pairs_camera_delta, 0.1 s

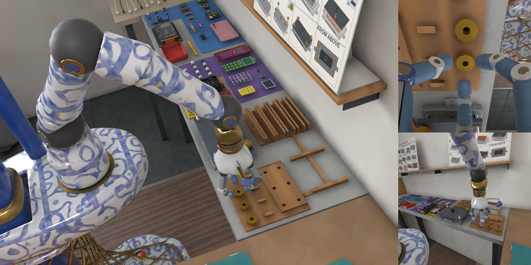R 99 138 1021, 17 72 67, -95 -4 30, 33, tips 0 -25 147, 21 12 147, -21 12 147. Base. Camera 1695, -17 -72 -68

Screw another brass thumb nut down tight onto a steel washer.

position x=+2 y=+9 z=+8 grip=+1 thumb thumb_x=+0 thumb_y=+0 thumb_z=+0 index index_x=+0 index_y=+0 index_z=+0 middle middle_x=+0 middle_y=+0 middle_z=+0
